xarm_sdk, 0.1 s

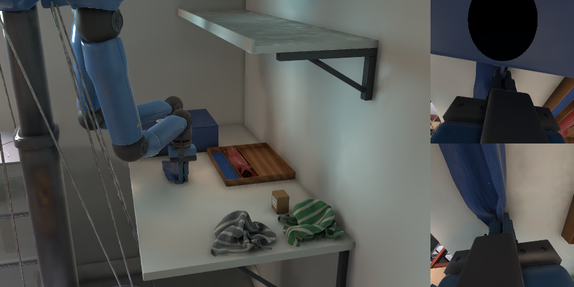R 344 94 15, 0 0 -100, 100 -8 0, 8. L 359 282 15, 0 0 -100, 100 -8 0, 10. Base. Camera 14 -1373 709, 28 89 -35, 95 -30 -1
right.set_servo_cartesian([343.9, 94.3, 14.8, 179.8, -0.1, 85.6])
right.set_gripper_position(74)
left.set_servo_cartesian([359.0, 282.1, 15.1, 179.8, 0.0, 85.4])
left.set_gripper_position(95)
base.move(0.0, 0.0, 0.0)

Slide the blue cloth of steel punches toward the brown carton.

right.set_servo_cartesian([344.2, 93.4, 14.5, 179.8, -0.1, 85.6])
right.set_gripper_position(29)
left.set_servo_cartesian([360.1, 282.4, 13.8, 179.8, 0.0, 85.4])
left.set_gripper_position(49)
base.move(0.1, 0.1, 0.0)
